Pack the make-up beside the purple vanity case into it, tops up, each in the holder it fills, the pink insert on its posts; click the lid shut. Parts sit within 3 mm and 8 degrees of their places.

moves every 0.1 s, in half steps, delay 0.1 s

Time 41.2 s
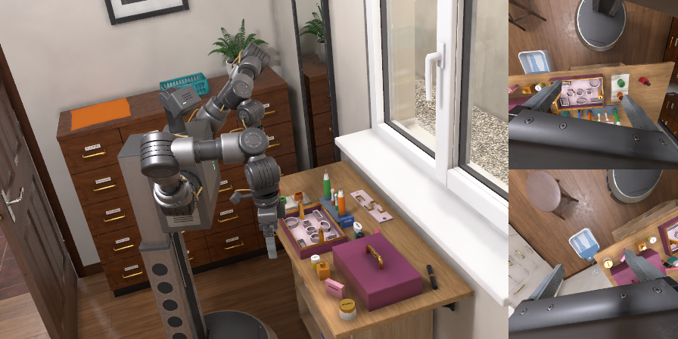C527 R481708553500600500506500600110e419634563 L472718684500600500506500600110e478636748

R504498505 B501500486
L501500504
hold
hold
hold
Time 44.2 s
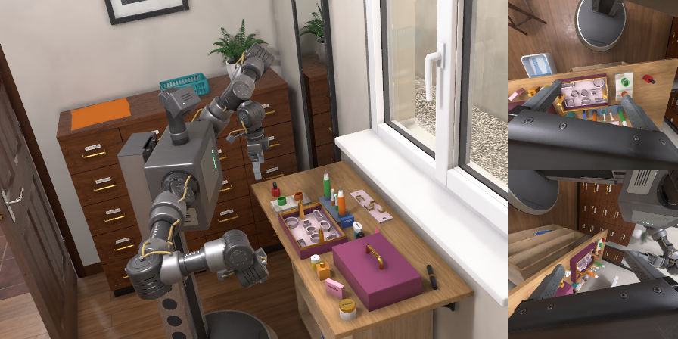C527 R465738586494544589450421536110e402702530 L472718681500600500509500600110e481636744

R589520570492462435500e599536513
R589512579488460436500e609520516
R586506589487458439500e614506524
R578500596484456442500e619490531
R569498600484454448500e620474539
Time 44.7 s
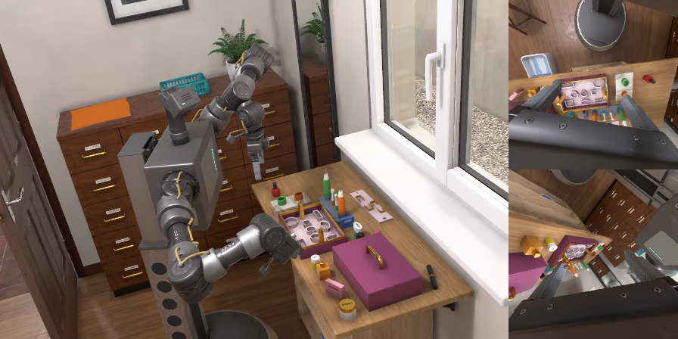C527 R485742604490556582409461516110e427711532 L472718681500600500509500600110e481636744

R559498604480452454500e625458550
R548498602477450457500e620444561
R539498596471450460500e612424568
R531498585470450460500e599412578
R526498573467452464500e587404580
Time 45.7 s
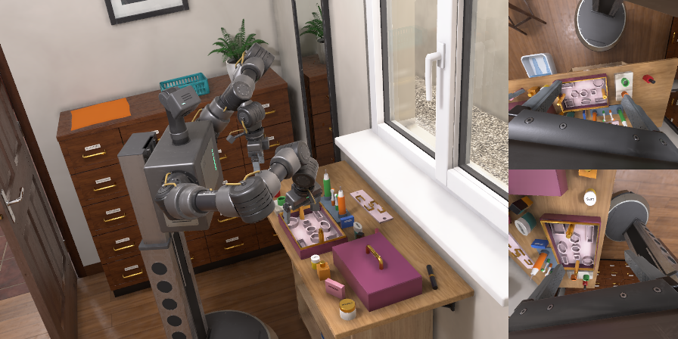C527 R504741639489594533417510445110e472676564 L472718681500600500509500600110e481636744

R525484499464474473500e505410575
R525482492467476476500e497418570
R523480487469480480500e491426566
R522480485471482481500e490436562
R520480486474486482500e489446554
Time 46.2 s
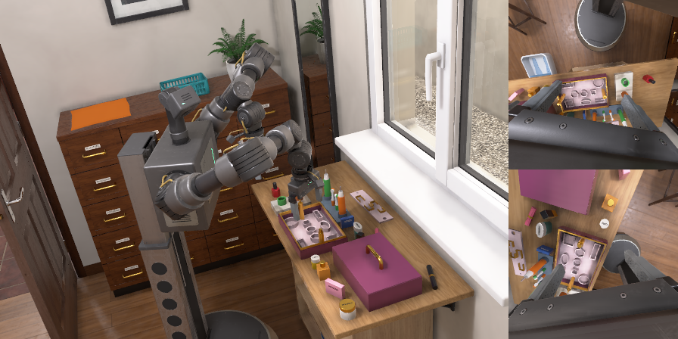C527 R510737637504600505432506427110e474656582 L472718681500600500509500600110e481636744

R518480486477488485500e488454546
R515484488480492488500e488464537
R511486489486494492500e489474528
R508490493492496495500e492482518
hold
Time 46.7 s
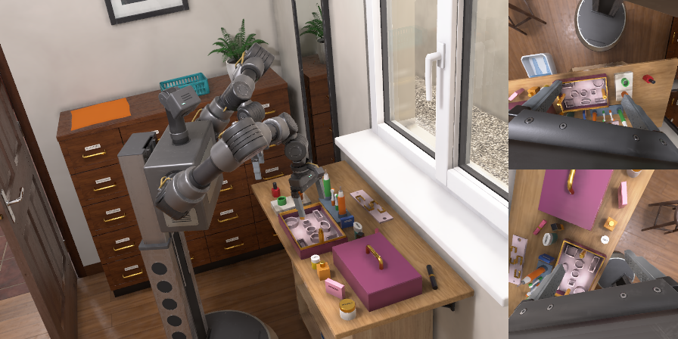C527 R514733634514598490438500421110e471646593 L472718681500600500509500600110e481636744

R501498497
hold
hold
hold
R522518507500500500460 L514510518501490502460
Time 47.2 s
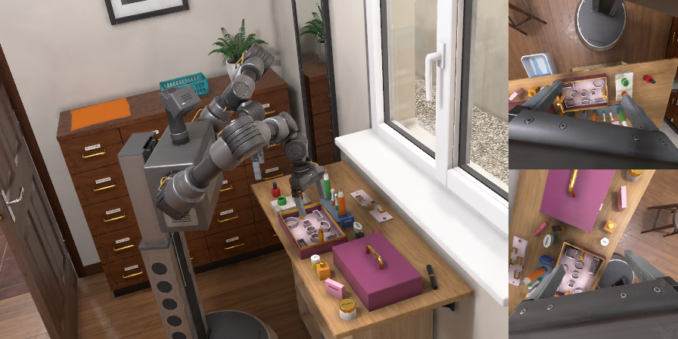C527 R514733634515598489439500421110e471644594 L472718681500600500509500600110e481636744

R546538512500500500460 L528522539500478504460
R579566521500500500460 L551538566497454508460
R603584527498500501460 L570550587494434513460
R615596531497500499460 L575554595492418514460
R617598530499500498460 L573552594491410514471
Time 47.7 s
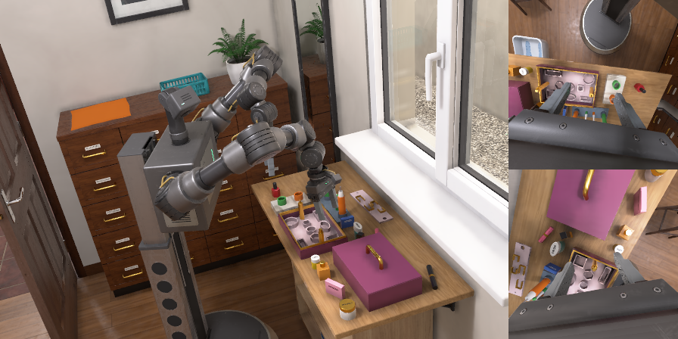C527 R530745637514598488439499421066e480653600 L482726694495600497477502597072e488643756

R610594528501500497472 L566548586490408513500
R597586523 L563546579487406511500e509568623
R569570516e537578550 L566546575486406508500e495564620
R540550508 L569546578485406506500e485564617
R515526505 L570548582484408504500e478568614
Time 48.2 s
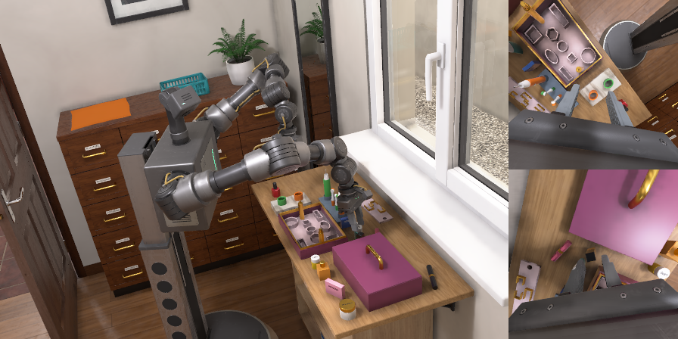C527 R552766643514598488438499421031e494674617 L499738714493598481415504553050e494660785

L574548585484408502500e469568608
L577550588484412498500
L578550590485422495500
L566544577490442495500
L550532556494462496500
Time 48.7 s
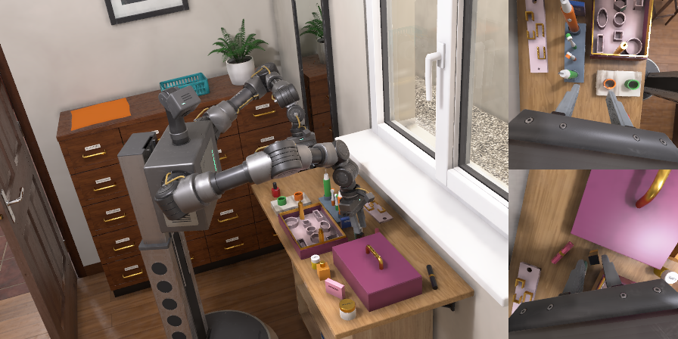C527 R553768643515598488439500421031e495677618 L517749734511594469401506484050e487676810

L526514529499482498500
L510504509
hold
hold
hold
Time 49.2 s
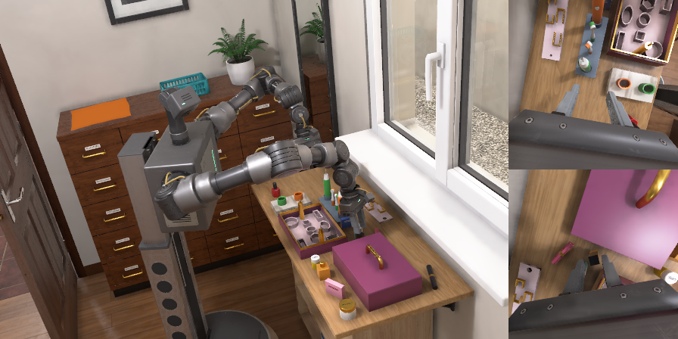C527 R553768643515598488439500421031e495677618 L522752739515594469404507472050e485681816

R500520500498502501500
R499538498
R497546499500502500500
R499538498500502500496
R499524498
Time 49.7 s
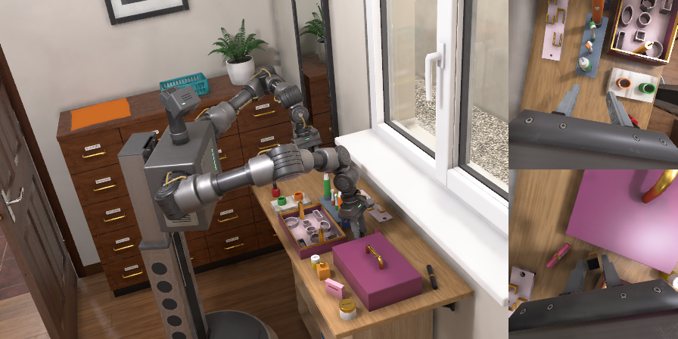C527 R553774643515598488438500422031e496681618 L522752740515594469404507473050e485681816

R500510500500500500469
hold
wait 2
R500498500
R500482500
R496460501
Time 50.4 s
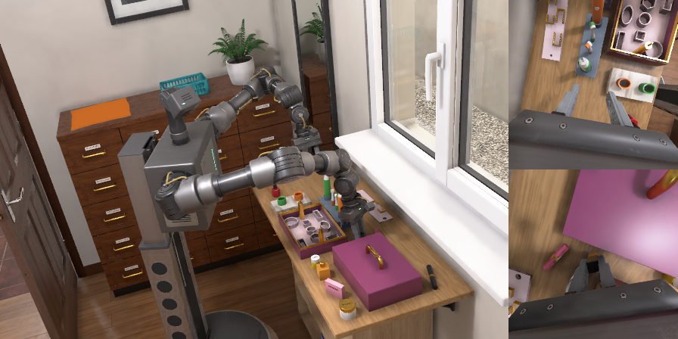C527 R553776643514598488438499422019e497683618 L522752739515594469404507473050e485681816

R487430511500502500500
R473412525500506500500
R453418544500514500500
R434438562500524500500
R414470578500534500500e487464539
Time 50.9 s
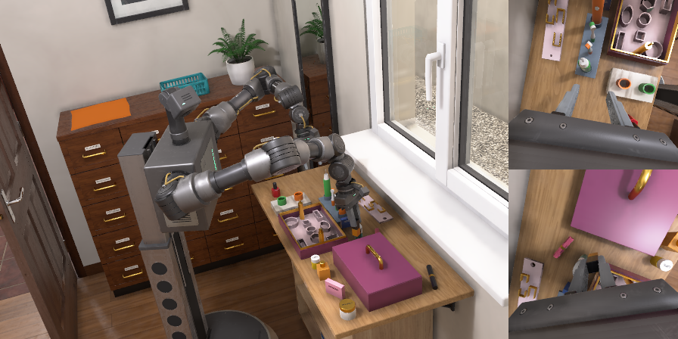C527 R549761647515598487434500424019e494673619 L522752739515594469404507473050e485681816

R405494588500540500500e491474555
R401514592499544503500e492482568
R399526593501546502500e494494573
R399532593501546502500e492500578
R404534589500542500500e493510576
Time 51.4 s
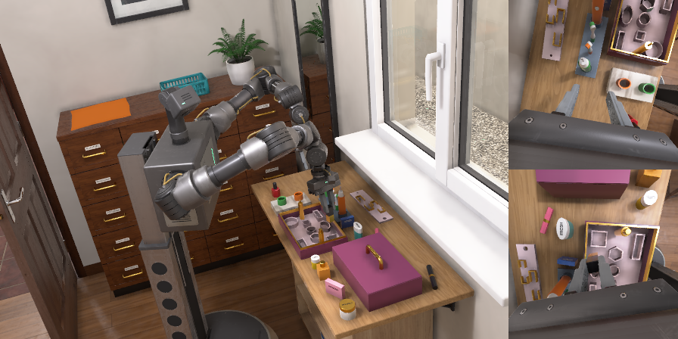C527 R527760668510598483414500449019e491667631 L522752740515594469404507473050e485680816

R415532580500534500500e496520568
R429532566500524500500e499526554
R454530541e502524533
R477528519501506502500e503520518
hold
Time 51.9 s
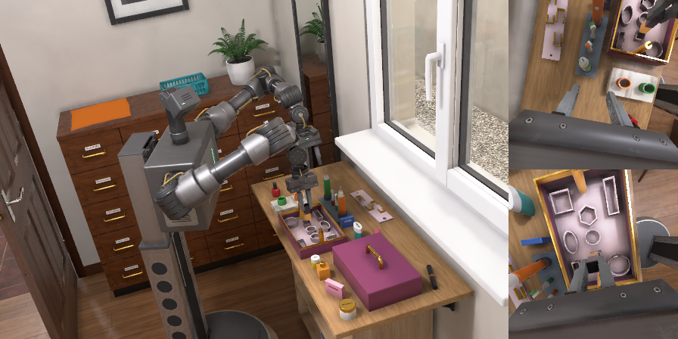C527 R508768685506598481404500472019e491671646 L522752740515594469404507473050e485681816

R498508501
hold
hold
hold
R502500499500498500500
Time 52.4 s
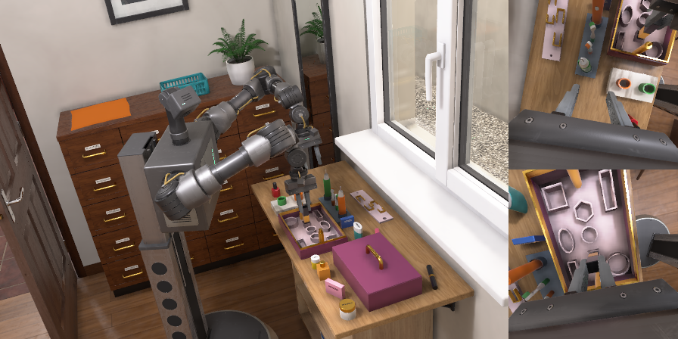C527 R508770686505598481404500473019e491672647 L522752740515594469404507473050e485681816

R502502499
R502504499500498500500
R500508500
R500510500
R500510500
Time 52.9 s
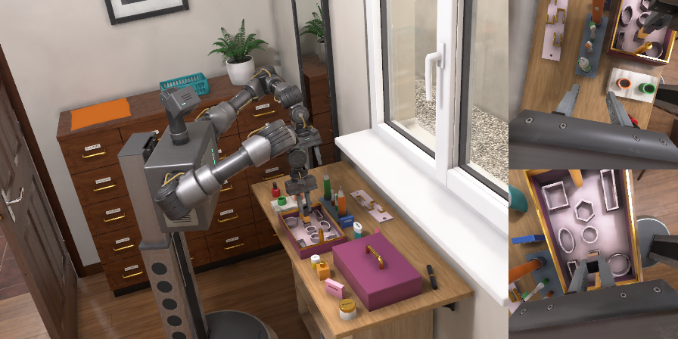C527 R508771686505598481404499472019e491673647 L522752740515594469404507473050e485681816

R500510500
R500512500
R500512500
R500510500
R500510500
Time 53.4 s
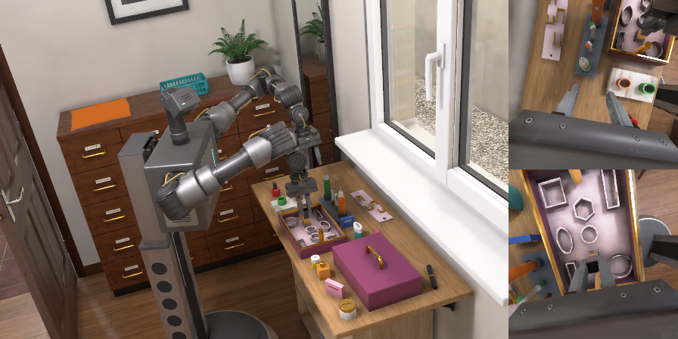C527 R508773686505598481404499472019e492675647 L522752740515594469404507473050e485681816

R500510500
R500508500
hold
hold
R500502500500500500513
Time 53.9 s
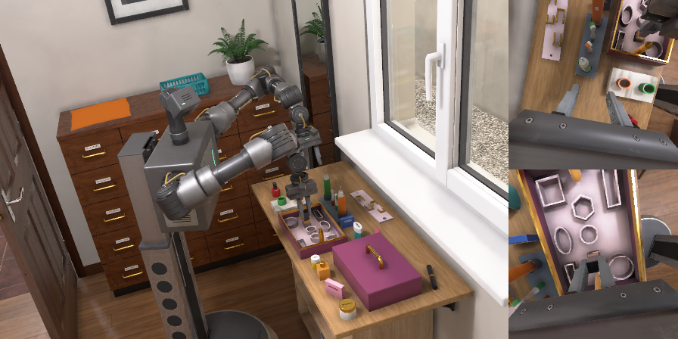C527 R508775686505598481404499472019e492676647 L522752739515594469404507473050e485681816

hold
hold
hold
R499488498502500499522
R499468498
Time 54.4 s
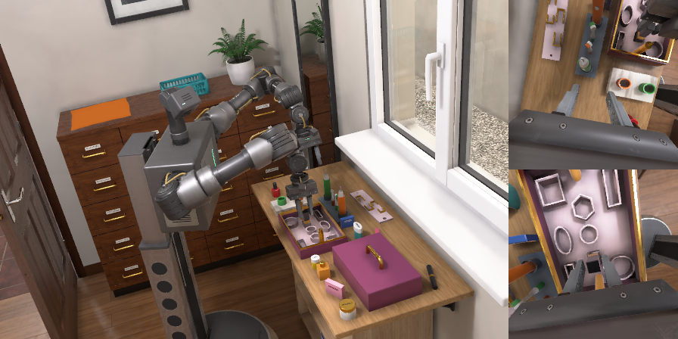C527 R508775686505598481404499472038e492677647 L522752740515594469404507473050e485681816

R500448496 L500486500
R501436491 L499464498
R502440467500490500500 L498452490
R509456430501476502500 L494458474
R515476394505456502500e499460387 L493478443500500500500e523472461
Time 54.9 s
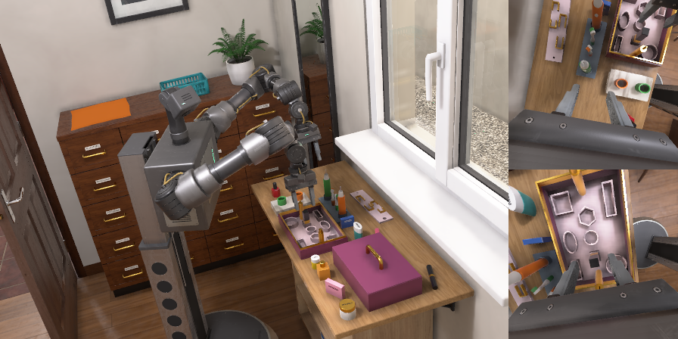C527 R508763682506598482405500468054e490669643 L522746739516594469404507473050e484678815

R520490370508438503500 L491502405e547478433
R519496362509422507500 L488520376e566486404
R516498365508412510500 L484532360e572496386
R515500368508408510500 L484536358
R514502370506406510500 L484538358
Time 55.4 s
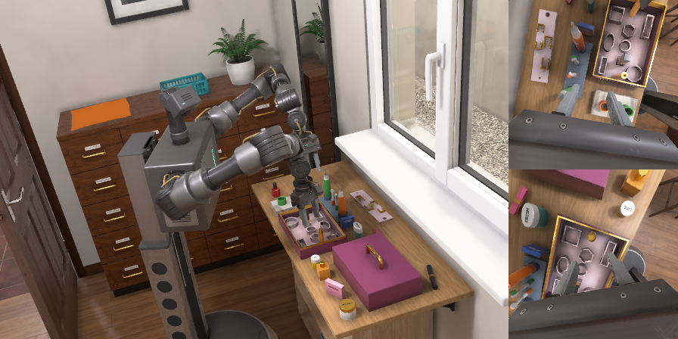C527 R512761652509599493438500422054e488661611 L519749714515594469404507473050e495674798

R514504366504408511500 L486540359
R516508363502410512500 L491540355
R515516368502422510500e464532396 L501540358e532520357
R513524379501436508500e473550408 L513540358
R510532408500458504500e483550434 L534538371
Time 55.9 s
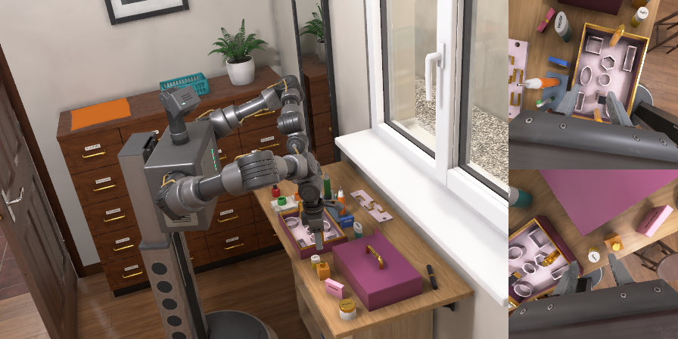C527 R515763621502600501503501400054e478664581 L517758680515594469404506473050e507677764

R505534447499478503500e496538467 L557532388
R503528480 L586524417
L612514450
L627508474
L628504487
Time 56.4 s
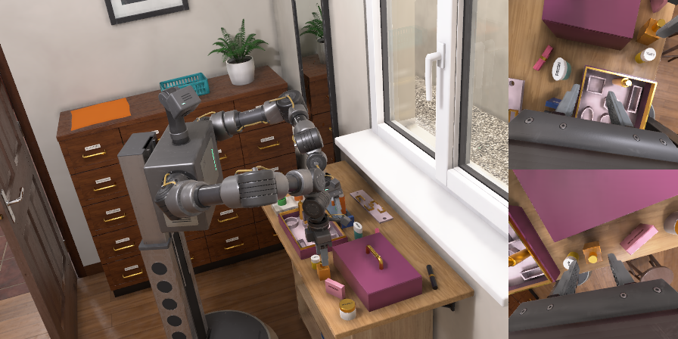C527 R516769611500600501518501402054e476673572 L534765658515594469404506473050e508684738

L607510493
L568518499499500496500
L536518503
hold
hold
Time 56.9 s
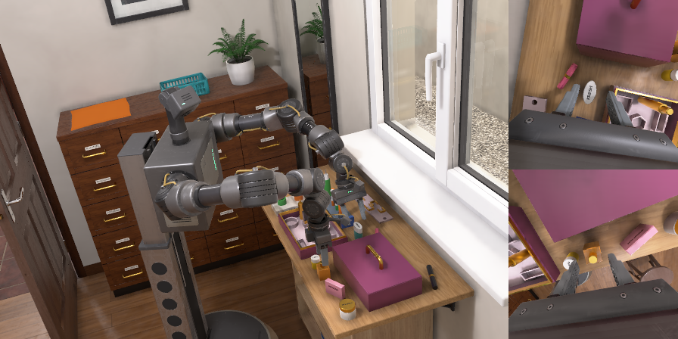C527 R516769611500600501517501402054e477673572 L552768656516594469404507473050e507689728

hold
hold
L500518500500498500500
L501534502
L499542503
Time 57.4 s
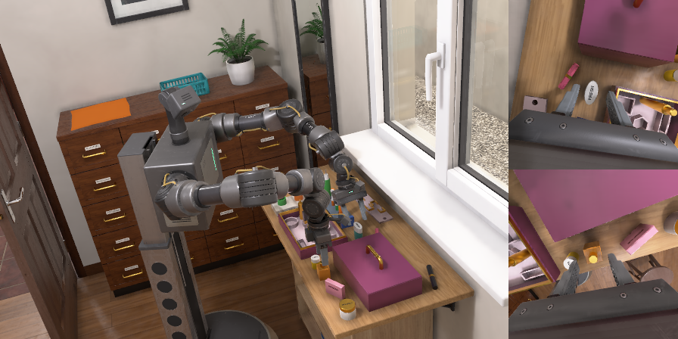C527 R516769611500600501517501402054e477673572 L552770656516594469404507472050e507690729

L501532502500500500483
L500522500
hold
hold
L500500500500500500467
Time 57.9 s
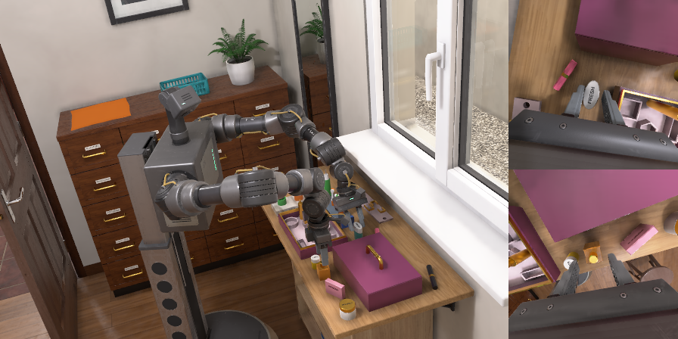C527 R516769611500600501517501402054e477673572 L552776656516594469404507472033e507694728

hold
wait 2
L498496501
L498480501
L495458504
L479430517501500502500
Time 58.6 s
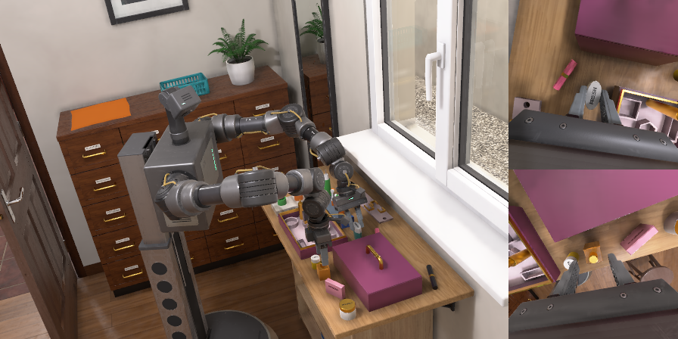C527 R516769611500600501517501402054e477673572 L552775656516594469404507472025e507694728

L454414535500500504500
L425422557498500507500
L406444573497502508500
L399478578499502509500
L406506573499502509500
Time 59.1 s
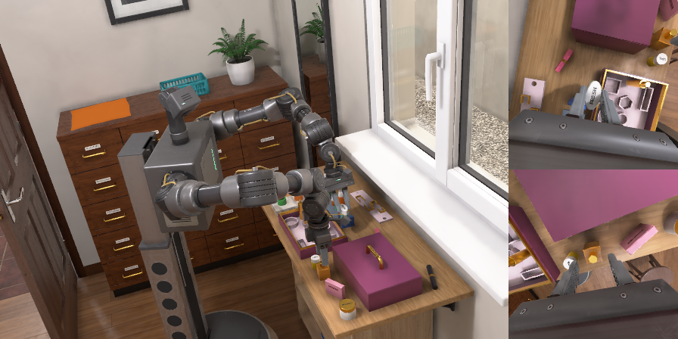C527 R516769611500600501517501402054e477673572 L540758666514594468404504472025e508682745

L428538553e504518565
L453558533e506530536
L476558516
L490544506
L498522501
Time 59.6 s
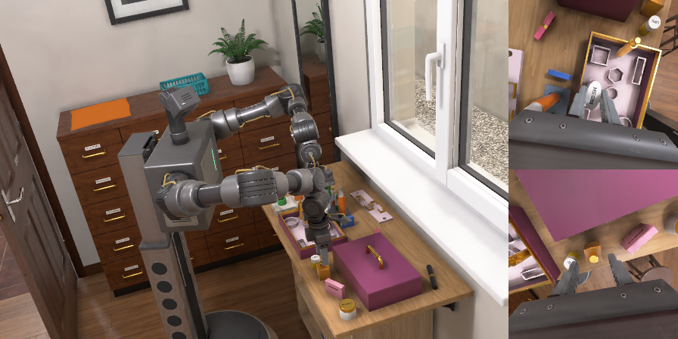C527 R516769611500600501517501402054e477673572 L525766677510594467404501473025e509685759

hold
L500500500
hold
hold
L500502500
L500504500
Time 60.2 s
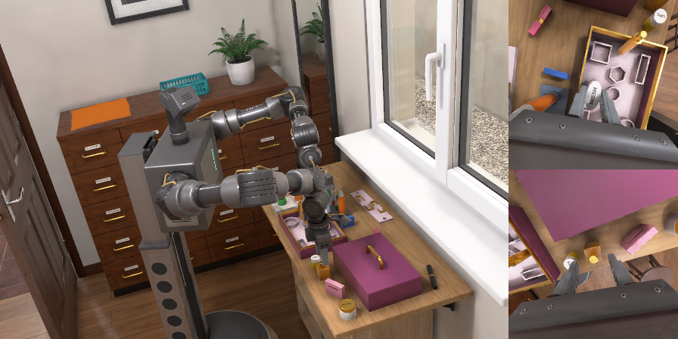C527 R516769611500600501517501402054e477673572 L525769677510594467404500473025e510687759

L502506499499498503500
L500508500
L500510500
L500510500
L500510500
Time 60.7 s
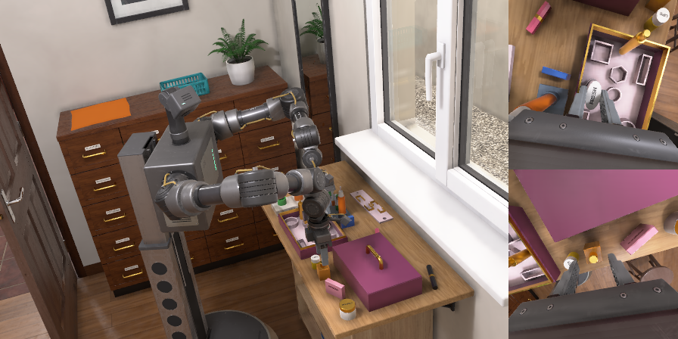C527 R516769611500600501517501402054e477673572 L525771677509594467404499472025e510689759

L500510500
L498510501
L498510501
L498510501
L500510500
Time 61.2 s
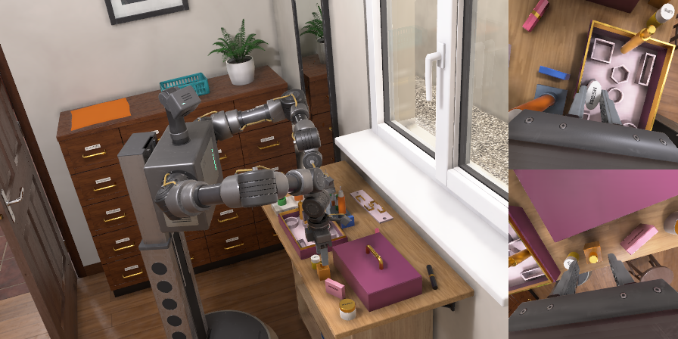C527 R516769611500600501517501402054e477673572 L525774677509594467404499472025e510691759

L500508500
hold
hold
hold
R498530501498502501500 L500502500500500500510
R496558501498506501500
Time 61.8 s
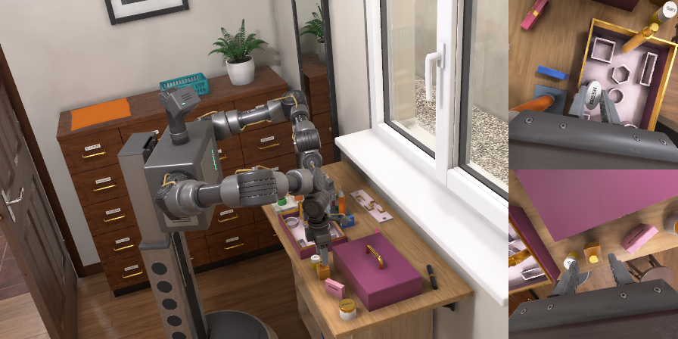C527 R516769611500600501517501402054e477673572 L525775677509594467404499472025e511692759

R496570501
R500556500499502498489 L500498500
R499534498 L497478503
R498514501500500500460 L491456514502498499500
R498502501500500500460 L474440544507488502500
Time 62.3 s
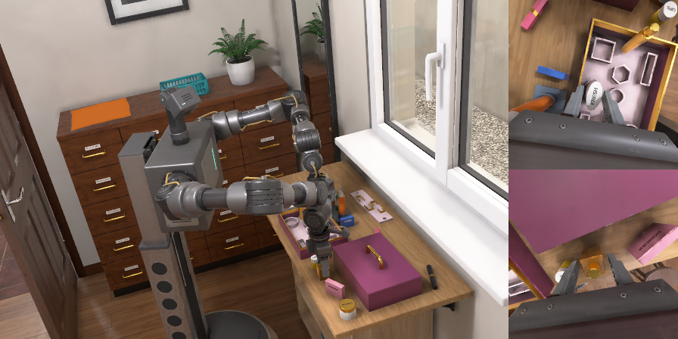C527 R516782611500600499515499401049e480681572 L525774677509594467404499472035e510691759

R501500502500500500464 L455438577515474505500
R500500500 L437450610523456510500
R500496500 L425466628530442516520e476432537
R498478501 L419482639533430524500e471426535
R500454506 L415490640535424529500e468426534
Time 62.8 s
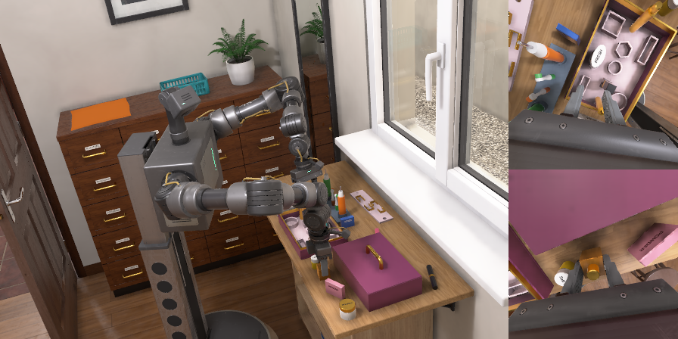C527 R516782611500600499515499401035e480681572 L514762696510598482414500449035e507678768

R506420521 L409496642533420536500e467444547
R512396542500496500500 L406500639529420540500e471476569
R521392571500494500500 L408504639522424541500e470506600
R529402596500492500500 L409508636518428540500e465524621
R535422617498490501500 L415516625511440534500e457536626
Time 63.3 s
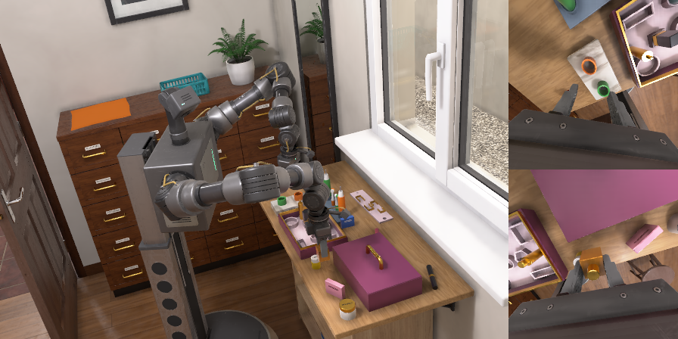C527 R518764618501600500517500401035e479670577 L494761729486599505461499408055e500668782

R536440626498490501500 L425524606506454528500e454540614
R534470622500490500500 L449530569503474518500
R533500612502492499500 L473532536
R528546588502494499500 L491522510
R523580566502494499500
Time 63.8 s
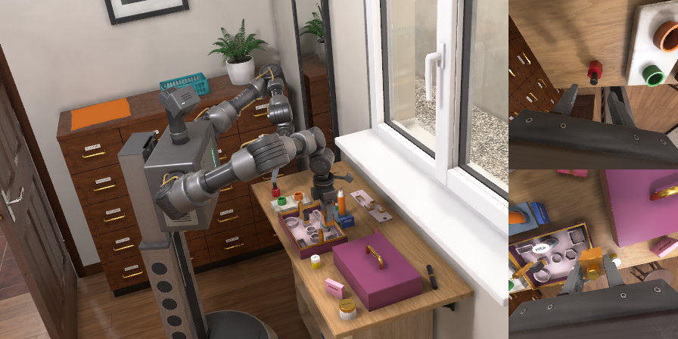C527 R526752646500600499524499403035e487663602 L479766751466594502493500400055e492677805

R514598542
R507596523
R501578508
R500550500
R501524497
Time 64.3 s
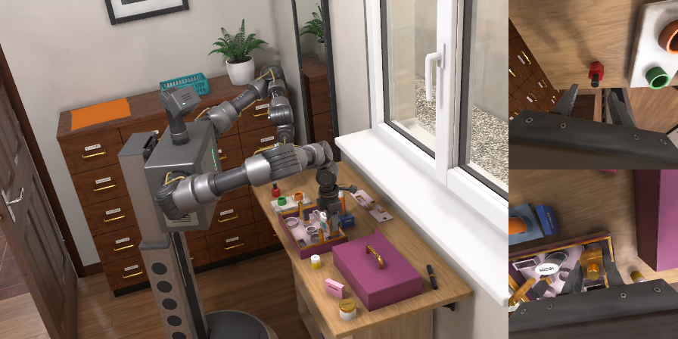C527 R530772656500600500527500404035e494677612 L479768751466594503493500400055e492678805

R499508498
hold
hold
hold
R500500500
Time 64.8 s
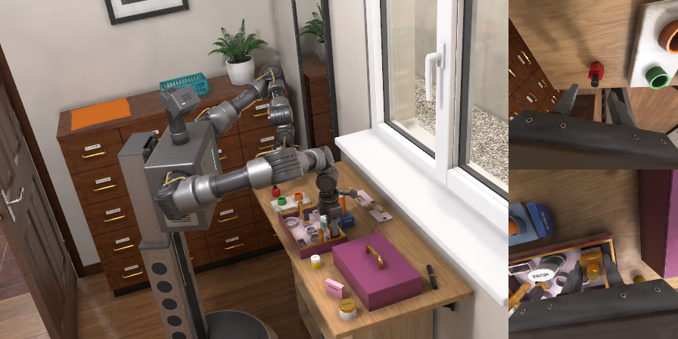C527 R530775656500600500527500404035e495680611 L479768751466594503493500400055e492678805

R500502500
R500504500
R498508501
R500510500
R500510500
R500508500
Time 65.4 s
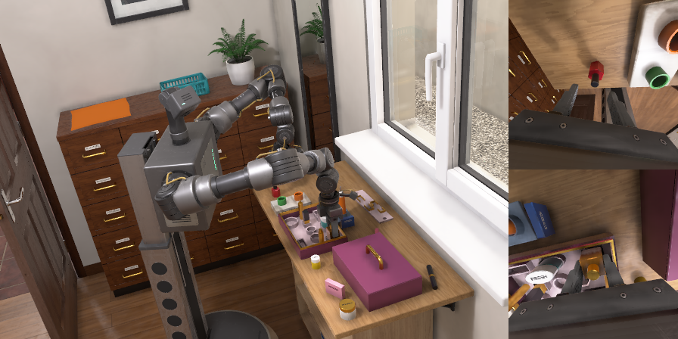C527 R530777656500600500527500404035e495681612 L479768751466594503493500400055e492678805

R500510500
R499510498
R499510498
R500510500
R498510501
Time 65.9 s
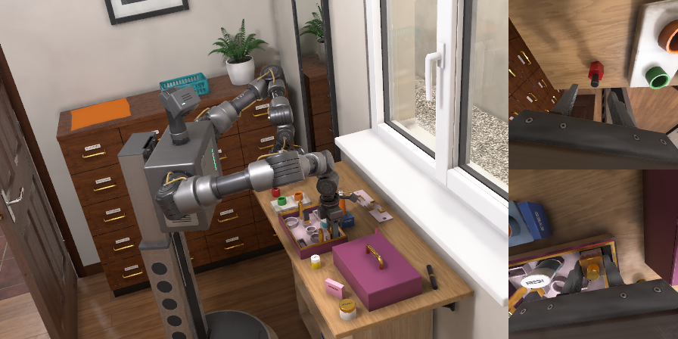C527 R530780656500600500527500404035e496682612 L479768751466594503493500400055e492678805

R500508500
hold
hold
R499502498500500500510 L500518500
R499502498500500500508 L499538498
